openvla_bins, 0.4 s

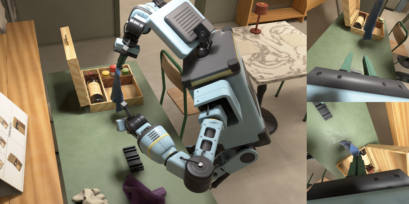R -159 -171 1570, -40 74 54, -92 -28 -28, 2. L -132 85 1493, -34 -2 94, 92 -21 33, 31. Base. Camera 1192, 3 -78 -62

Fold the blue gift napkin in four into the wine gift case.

128 128 128 128 128 128 12 128 128 128 128 128 128 72 131 120 135
